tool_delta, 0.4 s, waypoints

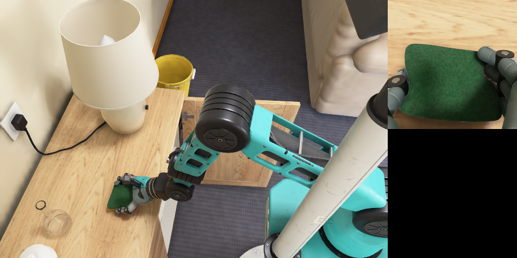R -212 890 410, -81 57 12, 5 -14 99, 69, tips 0 -46 122, 19 31 123, 0 37 123, -19 38 123. Camera 1716, 0 81 59, 100 0 0

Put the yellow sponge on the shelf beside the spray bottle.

R491555503501500499485t500505501i500500500m500495499r500494500
